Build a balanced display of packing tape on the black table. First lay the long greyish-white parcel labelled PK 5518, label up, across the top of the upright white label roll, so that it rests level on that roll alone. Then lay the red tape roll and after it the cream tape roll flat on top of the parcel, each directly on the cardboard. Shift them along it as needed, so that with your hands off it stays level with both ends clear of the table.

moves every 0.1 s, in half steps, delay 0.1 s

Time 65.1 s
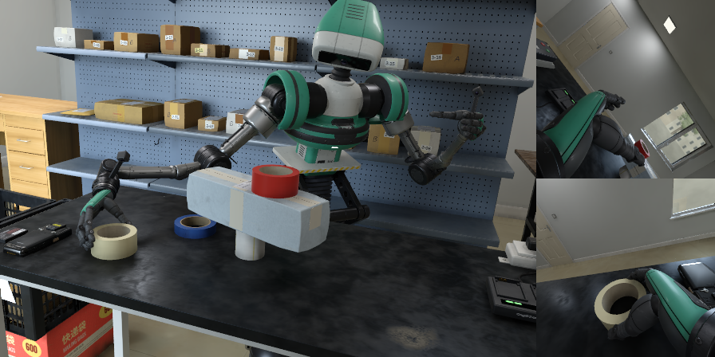C516 R414614507561561449443489419096t515494624i521610621m504607625r487605621l472603603e464591601 L625539554407488466465508593096t515512623i521394624m504394625r487393622l472396602e656602658

Rt500523503r500496501
Ri500487504
Rt499524503
R503492500
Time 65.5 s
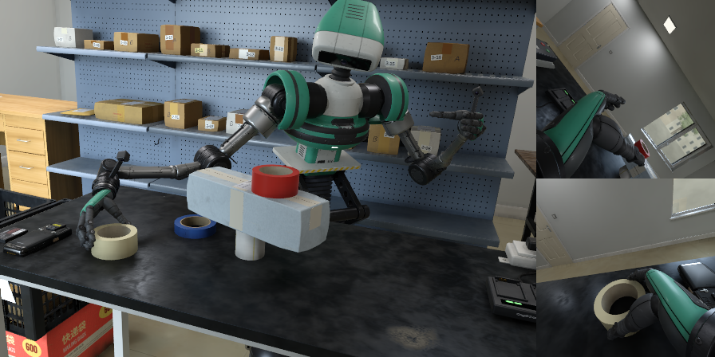C516 R414614507561561449443489419096t516493625i521609622m504606625r487603622l472600605e464591601 L625539554407488466465508593096t515512623i521394624m504394625r487393622l472396602e656602658

R504478501
R510450500500496500500
R517420501500494500500
R530398501500492500500
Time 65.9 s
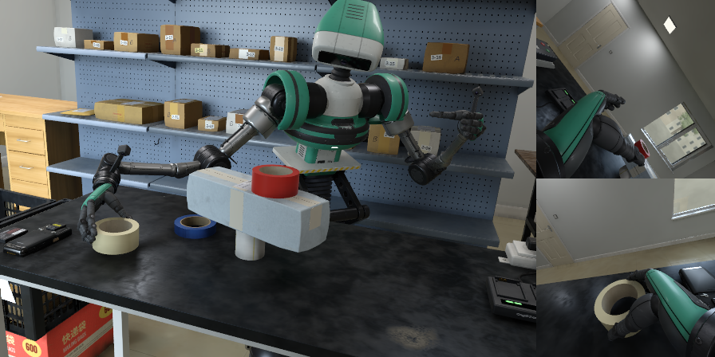C516 R416605507562561451445489417096t515493625i521609622m504606625r487603622l472600605e463591602 L625539553407488466465508593096t515512623i521394624m504394625r487393622l472396602e656602658

R540394502500492500500
R550396502500490500500
R560402502500490500500e490494510
R569408504500490500500
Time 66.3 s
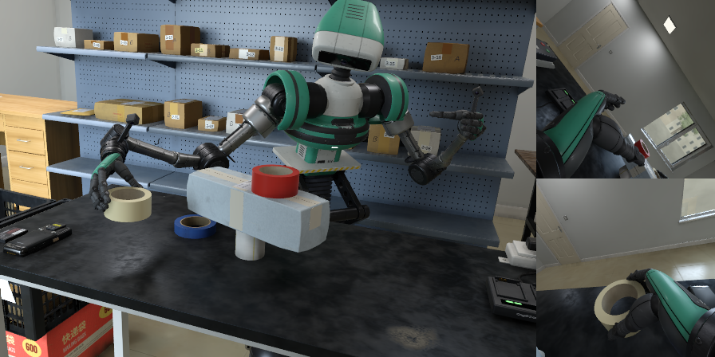C516 R426585507564562455450489414096t514493625i521609622m504606625r487603622l472600605e461590604 L625539553407488466465508593096t515512623i521394624m504394625r487393622l472396602e656602658

R577414506498488499500
R585422507498488499500i499489503
R592430510500490497500
R598444513501490498500
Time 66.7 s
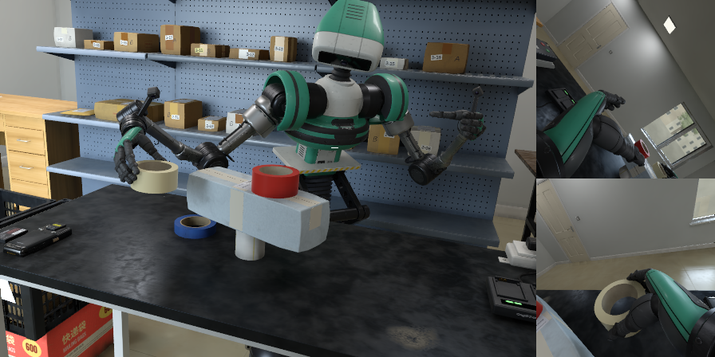C516 R443569509567562459456489411096t514493625i521609622m504606625r487603622l472600605e462591605 L625539553407488466465508593096t515512623i521394624m504394625r487393622l472396602e656602658

R603456516500490500500
R606470519500492500500
R608482523498492499500
R605496526498492499500
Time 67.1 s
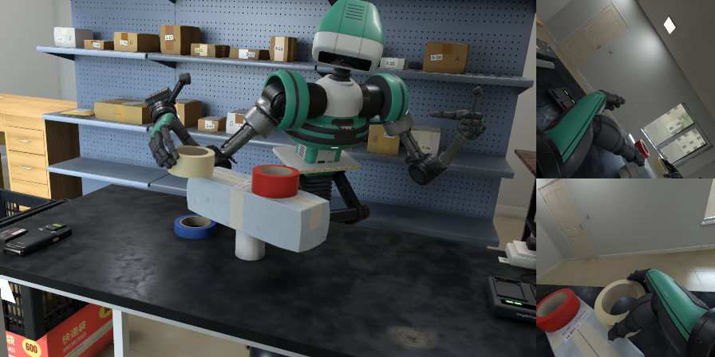C516 R464562513569562463461489409096t515493625i521609622m504606625r487603622l472600605e465595608 L625539553407488466465508593096t515512623i521394624m504394625r487393622l472396602e656602658

R597506530500492497500
R581512527501494498500
R559514522500494500500
R539512516500494500500
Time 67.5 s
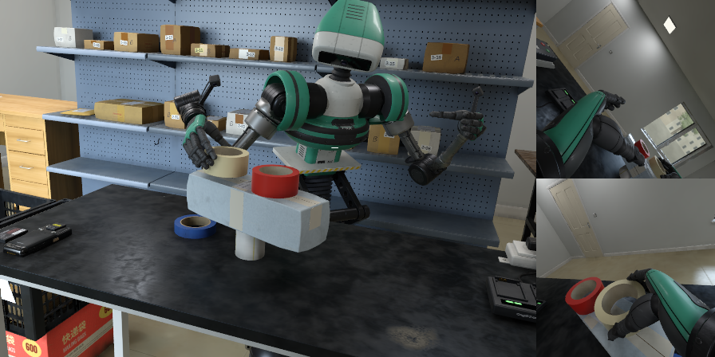C516 R481564518571562466464490407096t515493625i521609622m504606625r487603622l472600605e470600612 L625539553407488466465508593096t515512623i521394624m504394625r487393622l472396602e656602658

R521508509
R509504505
hold
R502498501
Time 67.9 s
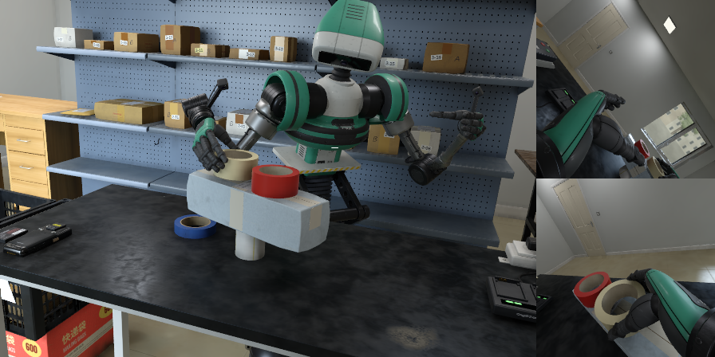C516 R484565519572561467466490407096t515493625i521609622m504606625r487603622l472600605e471601614 L625539553407488466465508593096t515512623i521394624m504394625r487393622l472396602e656602658

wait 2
R500500500
R500502500
R499506502
R499508502
R500510500t500523503i500490503r501497501
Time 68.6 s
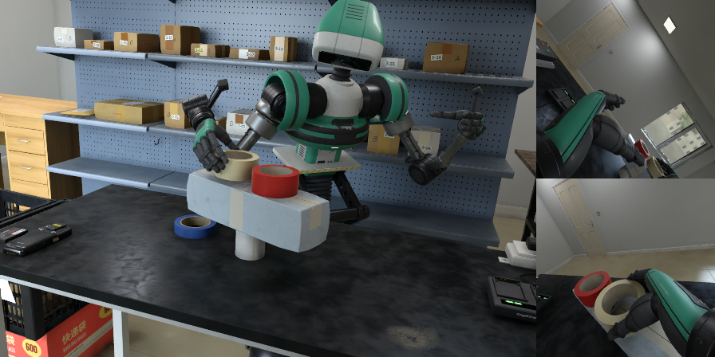C516 R484566519572561467466490407096t514493625i521609622m504606625r487603622l472600605e472602614 L625539553407488466465508593096t515512623i521394624m504394625r487393622l472396602e656602658

R500510500
R500508500
R499506502
R499506502
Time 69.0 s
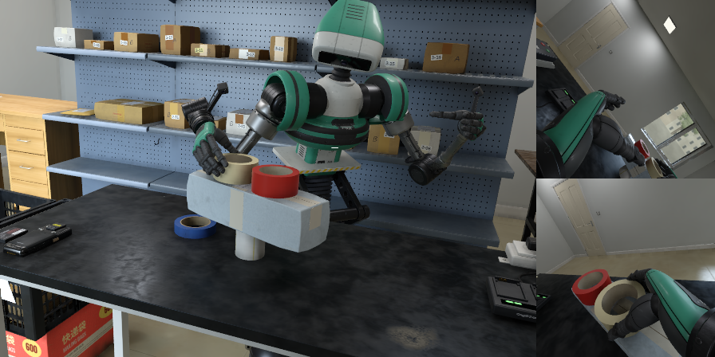C516 R484568519572561467466490407096t515493625i521609622m504606625r487603622l472600605e473602615 L625539553407488466465508593096t515512623i521394624m504394625r487393622l472396602e656602658

R499506502
R500506500
R500498500
hold
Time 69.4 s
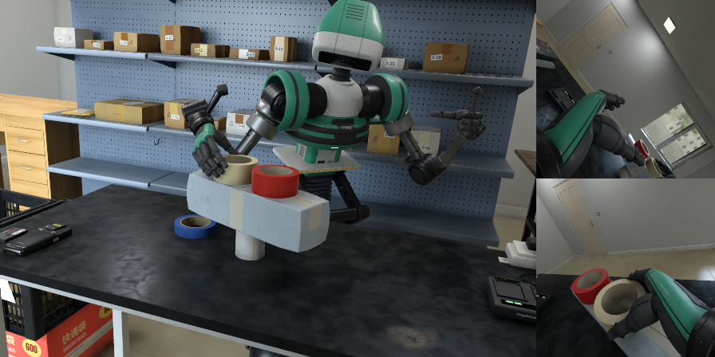C516 R484569519572561467466489407096t516493625i521609622m504606625r488603622l472600605e473603616 L625539554407488466465508593096t515512623i521394624m504394625r487393622l472396602e656602658

hold
hold
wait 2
R500500500t499515503i500494502m501491501r500499500
Rt500503501i500499501m500498501
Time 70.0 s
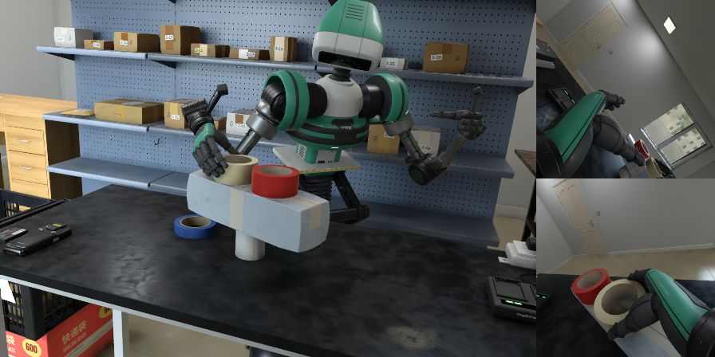C516 R484569519572561467466490407096t515493624i521609622m504606625r487603622l472600605e473603615 L625539553407488466465508593096t515512623i521394624m504394625r487393622l472396602e656602658

Rt500499500i500501500m500501500r500501500l500501500
Ri500501499m500501499r500502500l500501499
Rt500499500i500501499m500502499r500502500l500502499
Rt500498500i500502498m500502499r500503499
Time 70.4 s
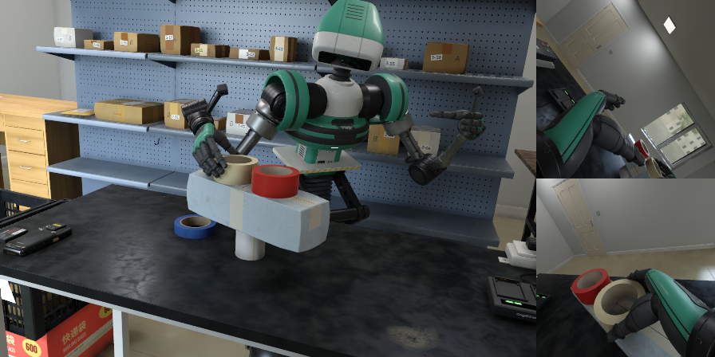C516 R484569519572561467466490407096t515491624i521611621m504608625r487605622l473599605e473603616 L625539553407488466465508593096t515512623i521394624m504394625r487393622l472396602e656602658

Rt500492496i500507495m500506496r500508496l499511493
Rt500485492i500512491m500511493r501509495l500514490
Rt499484491i500512491m500511492r500512493
Rt500490494i500506496r500509494
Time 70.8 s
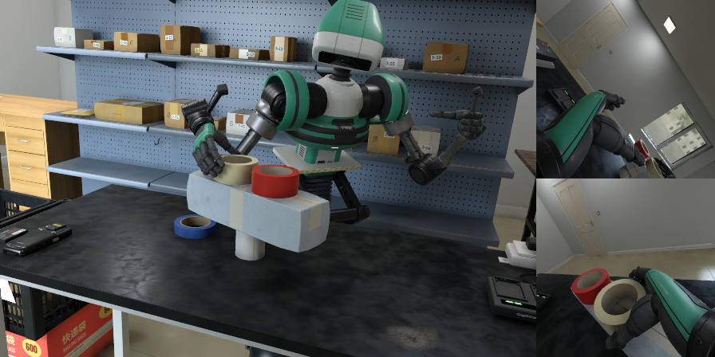C516 R484569519572561467466490407096t515477617i521622613m504618618r488615617l473612597e473603615 L625539553407488466465508593096t515512623i521394624m504394625r487393622l472396602e656602658

Rt500496497i500501500m500503498r500507495l499504496
Ri500497503l499504496
hold
hold
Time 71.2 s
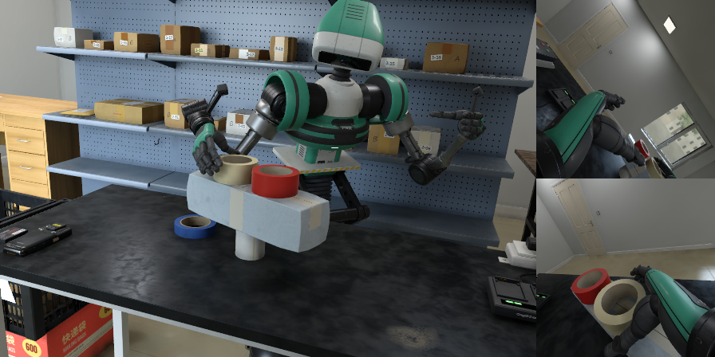C516 R484569519572561467466490407096t515473614i521621614m504621616r488622612l473614595e473602615 L625539553407488466465508593096t515512623i521394624m504394625r487393622l472396602e656602658

hold
R493488499t500495497i500503497m500504497r500504497l499504497
R480476496t500491492i500509492m500509492r500509493l498508492
R456460490t500492493i500508493r500508493
R437450485l498506494
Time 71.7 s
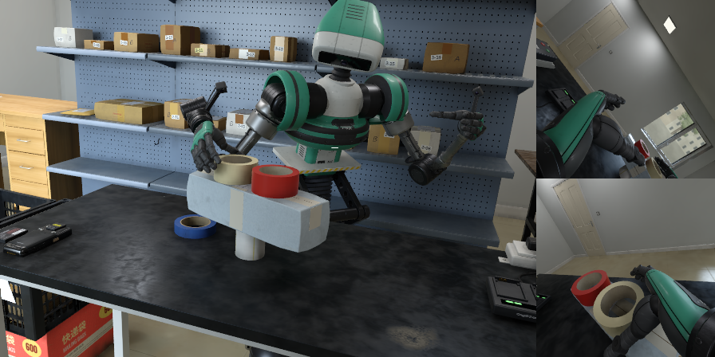C516 R482566519572562467466490407096t515466609i521627609m504627611r488628607l471620589e470600612 L625539554407488466465508593096t515512623i521394624m504394625r487393622l472396602e656602658

R424444479t500499498l499504495
R418444474t500499499
R416446473
R416446473
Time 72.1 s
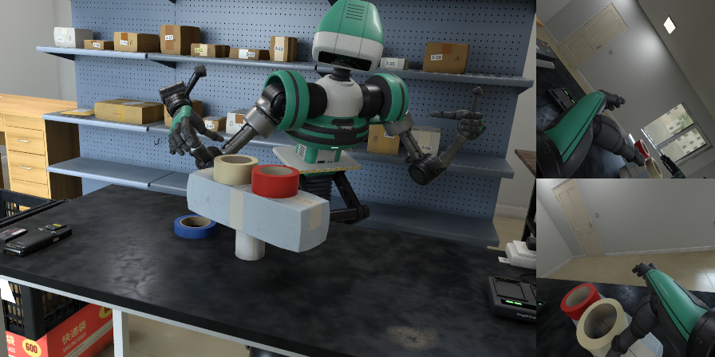C516 R466555514572561467466490406096t515464606i521629607m504630608r488631604l470624585e461590603 L625539553407488466465508593096t515512623i521394624m504394625r487393622l472396602e656602658

R418448474
R422448475
R438460481
R459472487
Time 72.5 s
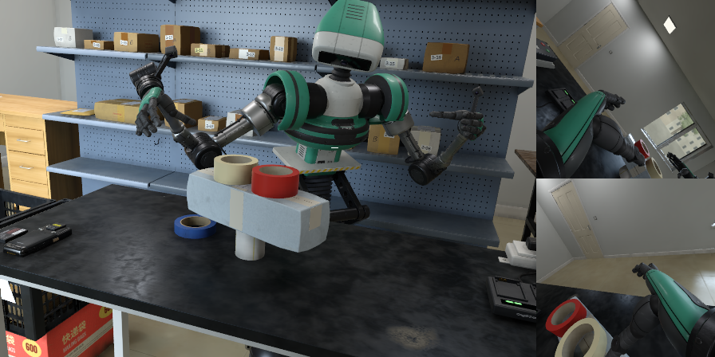C516 R450545509572561468467490406096t515464606i521630607m504630608r488631604l470624584e455577596 L625539553407488466465508593096t515512623i521394624m504394625r487393622l472396602e656602658

R479488494
hold
R500500500
hold
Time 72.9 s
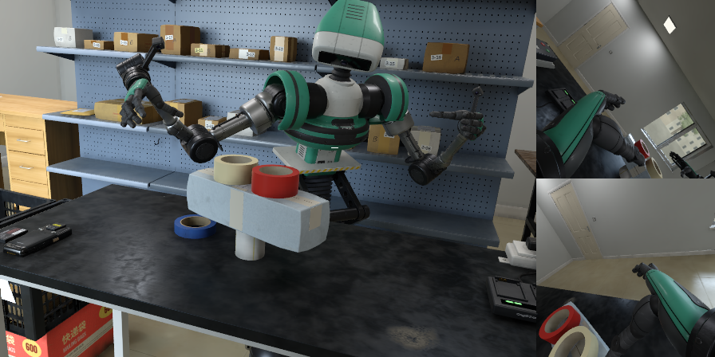C516 R446543508572561467466490406096t515464606i521630607m504630608r488631604l470624584e454575595 L625539553407488466465508593096t515512623i521394624m504394625r487393622l472396602e656602658

hold
hold
hold
hold
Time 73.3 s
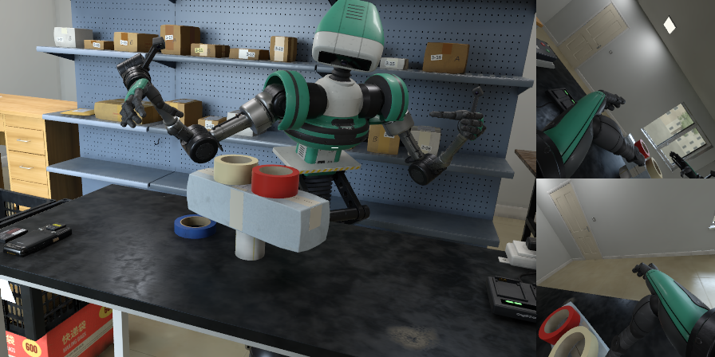C516 R446543508572562467466490407096t515464606i521630607m504630608r488631604l470624584e454575595 L625539553407488466465508593096t515512623i521394624m504394625r487393622l472396602e656602658

hold
hold
hold
hold
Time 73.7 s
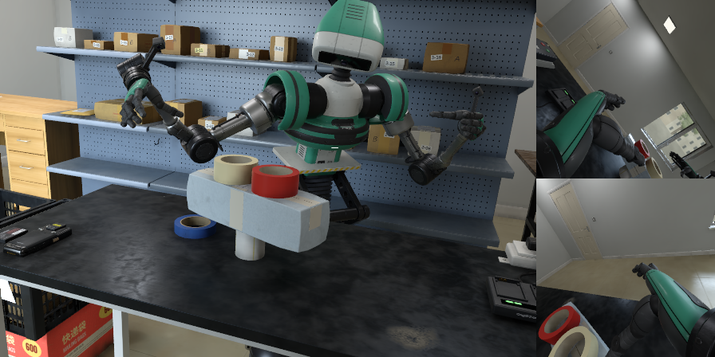C516 R446543508572562467466490407096t515464606i521630607m504630608r488631604l470624584e454575595 L625539553407488466465508593096t515512623i521394624m504394625r487393622l472396602e656602658

done
